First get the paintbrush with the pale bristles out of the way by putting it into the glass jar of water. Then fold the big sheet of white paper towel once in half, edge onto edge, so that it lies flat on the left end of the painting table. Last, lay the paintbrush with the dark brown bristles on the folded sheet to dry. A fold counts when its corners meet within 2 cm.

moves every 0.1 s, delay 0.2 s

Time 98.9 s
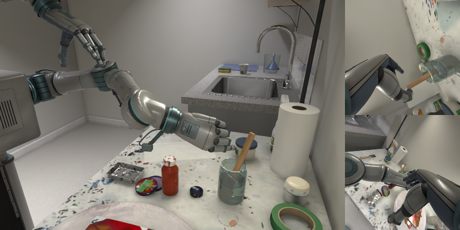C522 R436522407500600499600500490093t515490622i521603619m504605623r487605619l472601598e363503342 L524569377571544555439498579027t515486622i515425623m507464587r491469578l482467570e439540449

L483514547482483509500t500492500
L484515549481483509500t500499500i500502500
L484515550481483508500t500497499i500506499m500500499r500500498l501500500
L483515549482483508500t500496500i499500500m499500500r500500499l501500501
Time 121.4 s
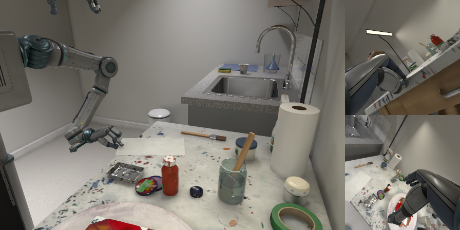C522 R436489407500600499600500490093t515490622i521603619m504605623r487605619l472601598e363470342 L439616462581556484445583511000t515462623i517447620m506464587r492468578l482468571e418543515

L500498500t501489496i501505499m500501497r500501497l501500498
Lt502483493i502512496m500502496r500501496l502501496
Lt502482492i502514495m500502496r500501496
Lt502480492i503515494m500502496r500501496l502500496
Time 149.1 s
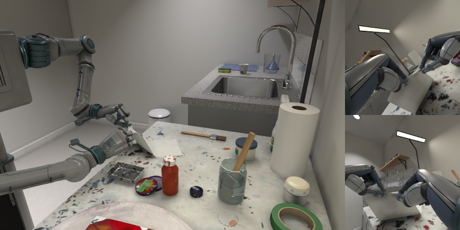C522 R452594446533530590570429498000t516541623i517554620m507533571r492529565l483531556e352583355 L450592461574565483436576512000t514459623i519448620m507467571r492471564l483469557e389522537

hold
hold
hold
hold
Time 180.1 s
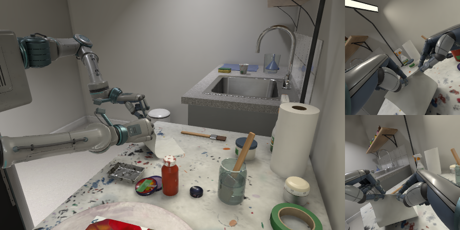C522 R471584442512545588596472502000t516541623i517554621m507533571r492529565l483531556e379553344 L470583457550585483415552508000t514459623i519448620m507467571r492471564l483469557e385521538

R518476500500502506500 L521476502500503508500
R518475500499502506500 L520475501500503508500
R517475500499503506500 L520475501499502507500
R515477500500503505500 L518477501499502506500
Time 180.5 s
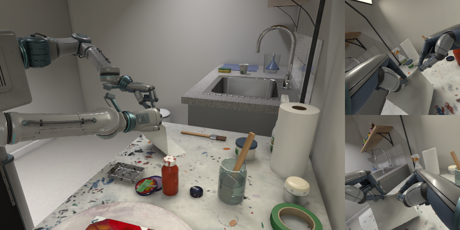C522 R479575442511547588598481498000t517541623i517554621m507533571r492529565l483531556e385540346 L478574457539590480410542512000t514459623i519448620m507467571r492471564l483469557e385519538

R513480500500502504500 L515480501500502506500
R511484500500501504500 L512483501500502505500
R508488499500501503500 L509488501
R504492499 L505492500500501502500
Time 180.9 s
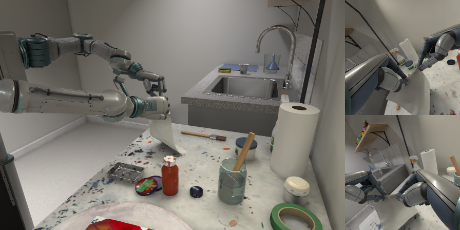C522 R485566442510548587599488495000t517541623i517554621m507533571r492529565l483531556e390524351 L484565457529593479407533514000t514459623i519448620m507467571r492471564l483469557e389518537

L502496500
L501498500500500500500
R500500500 L500500500
hold
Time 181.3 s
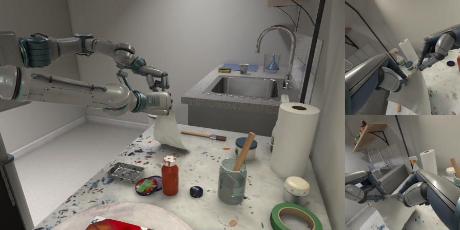C522 R487563442510548587599490494000t517541623i517554621m507533571r492529565l483531556e391518354 L486562457527594478406530515000t514459623i519448620m507467571r492471564l483469557e391518536

hold
hold
hold
hold
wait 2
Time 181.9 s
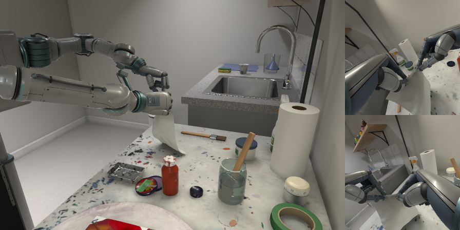C522 R487563442510548587599490494000t516541623i517554621m507533571r492529565l483531556e391518354 L486562457527594478406531515000t514459623i519448620m507467571r492471564l483469557e391518536

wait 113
Re500503498
Re499504497
R500501499e500504498
Re500502499
Re499500499
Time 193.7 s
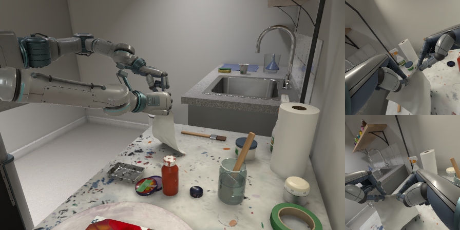C522 R487563442510548587599490494000t516541623i517554621m507533571r492529565l483531556e391519353 L486562457527594478406531515000t514459623i519448620m507467571r492471564l483469557e391518536

R500500499499501501500
hold
R501500500500500500500e500502499
Re500506497
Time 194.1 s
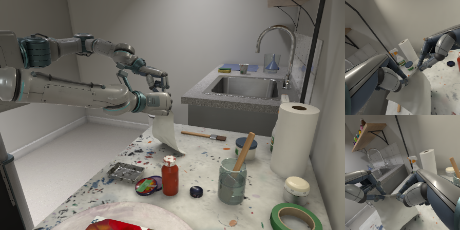C522 R487563442510549587599491494000t517541623i517554621m507533571r492529565l483531556e391519353 L486562457527594478406531515000t514459623i519448620m507467571r492471564l483469557e391518536

R500500499
R500499499e500501498
R501498499499500500500 L501498501500500501500
R502495499e501495501 L502496501
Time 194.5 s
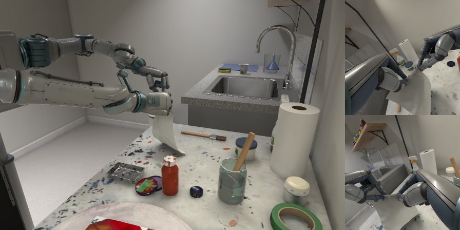C522 R487563442510549587599491494000t516541623i517554621m507533571r492529565l483531556e391520353 L486562457527594478406531515000t514459623i519448620m507467571r492471564l483469557e391518536

R503491500498500500500e501492502 L504494500500500502500
R504488500497500500500e501491503 L505492500500500504500
R505485500496500500500e501485506 L506490500500500505500
R506482500495500500500e501481508 L507488500500500505500
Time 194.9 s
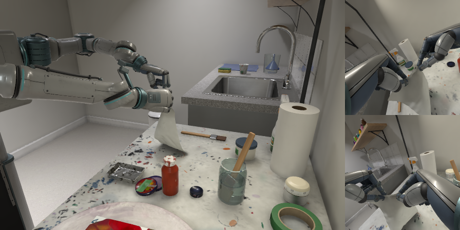C522 R488561442510551586599490494000t516541623i517554621m507533571r492529565l483531556e391518354 L487560457524594478405528515000t514459623i519448620m507467571r492471564l483469557e392518536

R507481500494500500500 L507487500500500506500
R506481500495500500500 L508487500500500506500
R506481500495500500500 L508487500500500506500
R506482500495500500500 L507488500500500505500
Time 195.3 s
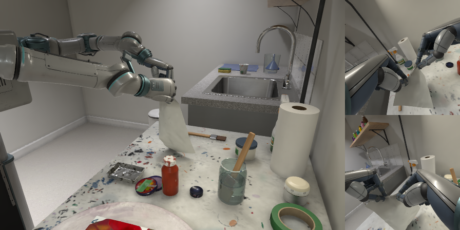C522 R490554442510557582599490495000t516541623i517554621m507533571r492529565l483531556e391511357 L490555457516596478403520515000t514459623i519448620m507467571r492471564l483469557e396518534

R506485500496500500500 L505490500500500504500
R504488500497500500500 L504492500500500504500t502485494
R503491499498500500500 L503494500500500503500
R502495499 L502497500
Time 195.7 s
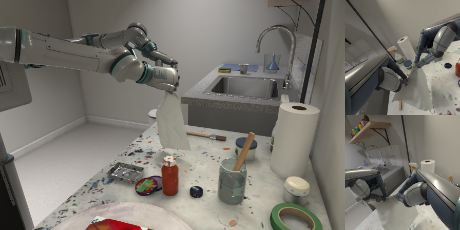C522 R493547442510562578599490496000t516541623i517554621m507533571r492529565l483531556e391504362 L492550456509597478402513515000t514459623i519448620m507467571r492471564l483469557e401518532

hold
hold
hold
hold
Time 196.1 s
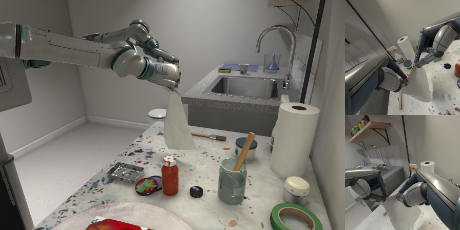C522 R494545442510563577599490496000t516541623i517554621m507533571r492529565l483531556e391503363 L493548456507597478402511515000t514459623i519448620m507467571r492471564l483469557e402518531

hold
hold
hold
hold
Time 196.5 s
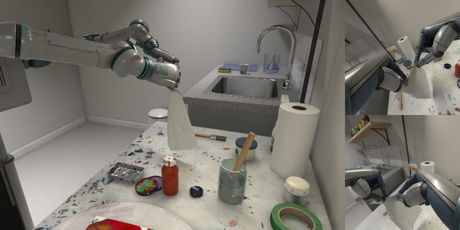C522 R494545442510563577599490496000t516541623i517554621m507533571r492529565l483531556e391503363 L493548456507597478402511515000t515459623i519448620m507467571r492471564l483469557e402518531

hold
hold
hold
hold
